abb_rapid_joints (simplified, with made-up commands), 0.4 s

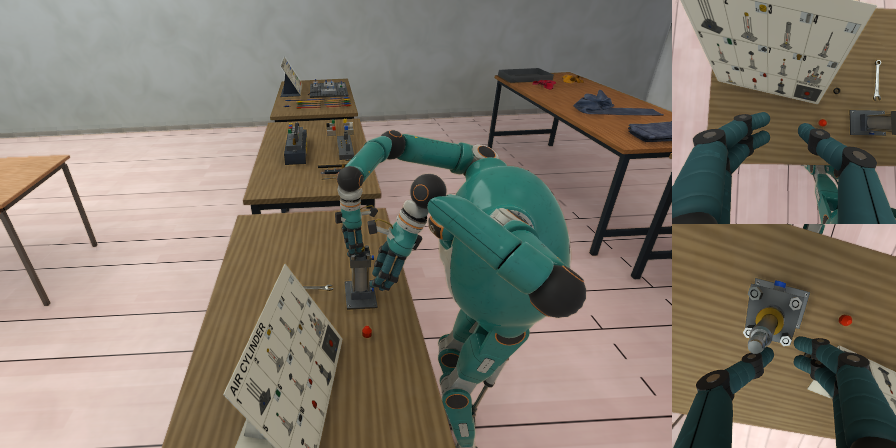R joints 116 16 -81 68 -72 89 138, 435 120 207, 1 -1 -100, -46 89 -1, 21, tips 0 -20 145, 12 19 147, -12 18 146. L joints 130 120 -89 127 -78 93 -47, 332 422 336, 42 8 -91, 16 -99 -2, 30, tips 0 24 146, 12 -23 147, -12 -23 147. Torso joints 482. Base. Camera 286 1203 940, 15 -85 -51, -99 -15 -3
T_ROB_R: MoveAbsJ [116.3,16.4,-80.5,68.3,-72.0,88.8,138.0], v10, fine, tool0;
T_ROB_R: g_MoveTo 21.3;
T_ROB_R: Set_thumb [0.0,-19.9,145.5];
T_ROB_R: Set_index [11.5,18.9,146.7];
T_ROB_R: Set_middle [-11.5,18.1,146.3];
T_ROB_L: MoveAbsJ [130.4,120.3,-88.7,127.2,-77.6,93.4,-47.4], v10, fine, tool0;
T_ROB_L: g_MoveTo 30.2;
T_ROB_L: Set_thumb [0.0,24.2,145.6];
T_ROB_L: Set_index [11.5,-23.2,146.6];
T_ROB_L: Set_middle [-11.5,-23.0,146.6];
Set_torso [481.8];
Set_base [0.0,0.0,0.0];

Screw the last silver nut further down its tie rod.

T_ROB_R: MoveAbsJ [114.6,16.2,-81.9,69.7,-73.2,86.7,140.3], v60, fine, tool0;
T_ROB_R: g_MoveTo 21.8;
T_ROB_R: Set_index [11.5,19.6,146.9];
T_ROB_R: Set_middle [-11.5,18.0,146.5];
T_ROB_L: g_MoveTo 30.0;
T_ROB_L: Set_thumb [0.0,24.8,145.8];
T_ROB_L: Set_index [11.5,-23.3,146.5];
T_ROB_L: Set_middle [-11.5,-22.7,146.7];
Set_base [0.1,0.0,0.0];
